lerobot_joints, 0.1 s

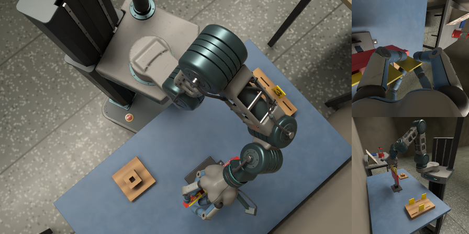R joints 19 -7 2 132 60 38 105, 374 -333 263, -28 -64 -72, -85 -18 49, 28, tips 0 -24 156, 23 0 156, 0 23 156, -23 0 156. Torso joints 585. Base. Camera 283 -247 1090, -7 12 -99, 90 44 -1
{"j1.pos": 18.8, "j2.pos": -7.0, "j3.pos": 1.6, "j4.pos": 132.3, "j5.pos": 59.8, "j6.pos": 38.1, "j7.pos": 104.5, "grip.pos": 17, "thumb_x.pos": 0.0, "thumb_y.pos": -24.1, "thumb_z.pos": 156.0, "index_x.pos": 22.6, "index_y.pos": 0.0, "index_z.pos": 156.4, "middle_x.pos": 0.0, "middle_y.pos": 22.9, "middle_z.pos": 156.1, "ring_x.pos": -22.9, "ring_y.pos": 0.0, "ring_z.pos": 156.0, "t1.pos": 585.0, "forward.pos": 0.0, "left.pos": 0.0, "turn_left.pos": 0.0}

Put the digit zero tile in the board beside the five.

{"j1.pos": 18.8, "j2.pos": -7.0, "j3.pos": 1.6, "j4.pos": 132.2, "j5.pos": 59.8, "j6.pos": 38.2, "j7.pos": 104.5, "grip.pos": 29, "thumb_x.pos": 0.0, "thumb_y.pos": -33.1, "thumb_z.pos": 156.2, "index_x.pos": 33.1, "index_y.pos": 0.0, "index_z.pos": 157.3, "middle_x.pos": 0.0, "middle_y.pos": 32.3, "middle_z.pos": 157.0, "ring_x.pos": -32.3, "ring_y.pos": 0.0, "ring_z.pos": 157.0, "t1.pos": 585.0, "forward.pos": -0.1, "left.pos": 0.0, "turn_left.pos": 0.0}
